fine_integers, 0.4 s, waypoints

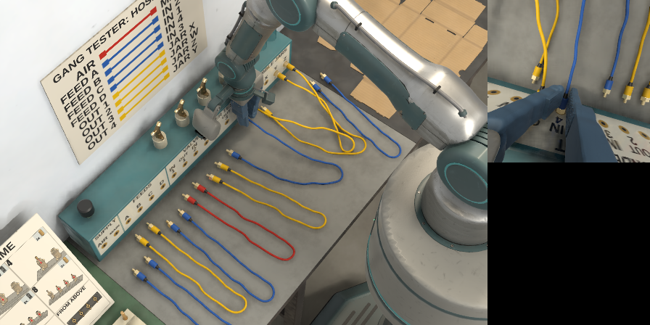R 602 -56 52, -1 -5 -100, 0 100 -5, 10. Camera -46 659 1502, 34 -37 -87, -77 -64 -3
60224,-5583,5238,-26,-31334,722,989

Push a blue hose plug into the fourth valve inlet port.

60358,-5528,5173,3,-31410,728,2490
